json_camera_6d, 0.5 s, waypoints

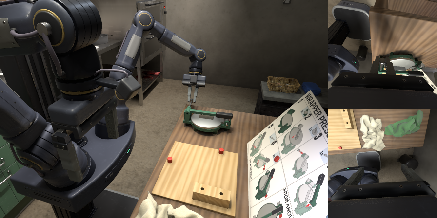R -126 79 397, 1 87 50, -31 47 -82, 110. L 139 -46 1055, -14 99 -8, 97 12 -23, 17. Base. Camera 562, -1 -87 -50
{"right": {"position": [-0.126, 0.079, 0.397], "rotation": [0.950, 0.149, -0.276, -0.313, 0.475, -0.822], "gripper": 0.110}, "left": {"position": [0.139, -0.046, 1.055], "rotation": [0.218, 0.106, 0.970, 0.966, 0.120, -0.230], "gripper": 0.017}, "base": [0.000, 0.000, 0.000]}

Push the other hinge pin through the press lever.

{"right": {"position": [-0.126, 0.079, 0.397], "rotation": [0.950, 0.149, -0.276, -0.313, 0.475, -0.822], "gripper": 0.110}, "left": {"position": [0.129, -0.027, 1.022], "rotation": [0.223, 0.100, 0.970, 0.964, 0.127, -0.235], "gripper": 0.000}, "base": [0.000, 0.000, 0.000]}
